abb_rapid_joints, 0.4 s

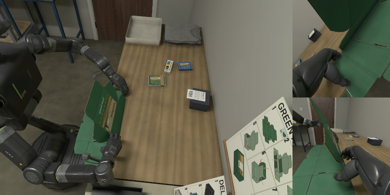R joints 46 24 -13 64 94 -98 -41, 498 -169 880, -40 52 -76, 44 83 33, 66, tips 15 7 125, 21 89 125, 4 87 125, -12 88 122, -27 89 109. L joints 37 51 -42 111 47 -63 20, 483 224 816, 2 0 -100, -91 41 -2, 90, tips 15 6 124, 21 -99 126, 4 -99 125, -12 -99 122, -27 -98 106. Torso joints 263. Base. Camera 700 -602 1822, -2 62 -78, 100 9 4
T_ROB_R: MoveAbsJ [45.8,24.0,-12.8,64.4,94.3,-98.1,-40.7], vmax, fine, tool0;
T_ROB_R: g_MoveTo 66.0;
T_ROB_R: Set_thumb [15.2,7.0,124.6];
T_ROB_R: Set_index [21.4,88.5,125.3];
T_ROB_R: Set_middle [4.1,87.5,125.2];
T_ROB_R: Set_ring [-12.4,88.1,121.7];
T_ROB_R: Set_little [-27.4,89.0,109.2];
T_ROB_L: MoveAbsJ [36.8,51.5,-41.6,110.9,47.0,-63.1,20.0], vmax, fine, tool0;
T_ROB_L: g_MoveTo 90.0;
T_ROB_L: Set_thumb [14.6,6.0,124.0];
T_ROB_L: Set_index [21.1,-99.4,125.6];
T_ROB_L: Set_middle [4.4,-98.7,125.2];
T_ROB_L: Set_ring [-12.4,-99.4,121.9];
T_ROB_L: Set_little [-27.4,-97.7,105.8];
Set_torso [263.4];
Set_base [0.0,0.0,0.0];

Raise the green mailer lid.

T_ROB_R: MoveAbsJ [53.0,23.3,-24.4,67.2,84.7,-104.1,-53.4], vmax, fine, tool0;
T_ROB_R: g_MoveTo 55.5;
T_ROB_R: Set_thumb [15.3,12.0,124.6];
T_ROB_R: Set_index [20.4,84.0,125.3];
T_ROB_R: Set_middle [4.1,86.0,125.2];
T_ROB_R: Set_ring [-12.4,86.3,121.7];
T_ROB_R: Set_little [-27.5,88.8,109.3];
T_ROB_L: MoveAbsJ [36.0,51.0,-42.3,109.8,46.8,-62.5,19.6], vmax, fine, tool0;
T_ROB_L: g_MoveTo 89.7;
T_ROB_L: Set_thumb [16.6,1.9,125.1];
T_ROB_L: Set_index [21.1,-99.8,125.3];
T_ROB_L: Set_middle [4.9,-104.7,126.0];
T_ROB_L: Set_ring [-12.4,-99.6,121.9];
T_ROB_L: Set_little [-27.8,-99.0,105.1];
Set_base [-0.1,0.0,0.0];
